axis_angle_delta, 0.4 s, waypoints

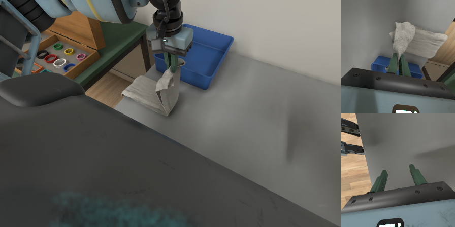R 368 -351 162, 0 42 -91, 100 1 1, 60. L 473 192 205, 6 -5 -100, 0 100 -5, 7. Base. Head 29 60. Camera 169 32 502, 44 24 -87, 48 -88 0

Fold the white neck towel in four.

right position: 0.0 0.0 0.0
left position: 0.2 5.6 -0.9; rotation: -1.00 -0.09 -0.02 5.1; gripper: 0.4
base: 0.0 0.0 0.0
head: -0.1 -0.1
